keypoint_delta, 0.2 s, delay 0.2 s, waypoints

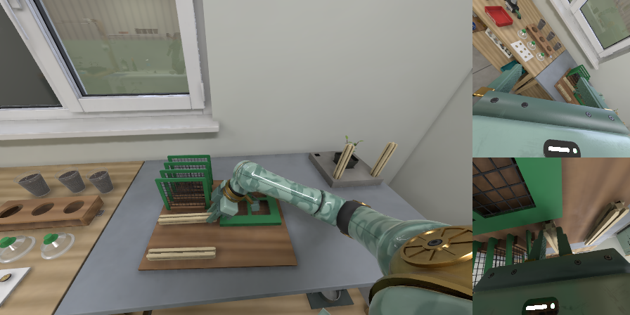R -85 484 349, -59 81 -4, 7 -1 -100, 21. L -413 98 -130, -29 50 82, 74 -42 52, 110. Base. Head -35 35. Camera 522, 0 58 82, 100 0 0

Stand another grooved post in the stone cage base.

R510468499501500480498500523 L500500500 B500500500 E503500
